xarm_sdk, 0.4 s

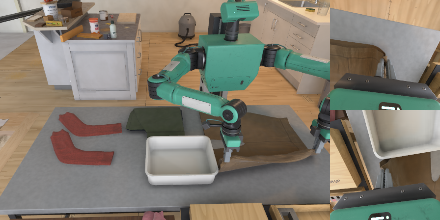R 730 -222 128, 8 0 -100, -99 11 -8, 2. L 677 210 78, 7 0 -100, 99 -11 7, 8. Base. Camera 1400 -556 815, -83 11 -55, 13 99 1
right.set_servo_cartesian([730.1, -222.2, 127.7, -175.3, 0.4, -96.5])
right.set_gripper_position(19)
left.set_servo_cartesian([677.3, 210.0, 77.5, 175.8, -0.5, 83.6])
left.set_gripper_position(61)
base.move(0.0, 0.0, 0.0)

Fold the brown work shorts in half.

right.set_servo_cartesian([686.0, -217.5, 176.6, -173.0, 0.3, -96.4])
right.set_gripper_position(21)
left.set_servo_cartesian([651.5, 212.4, 104.6, 173.4, -0.4, 83.7])
left.set_gripper_position(42)
base.move(0.0, -0.1, 0.0)
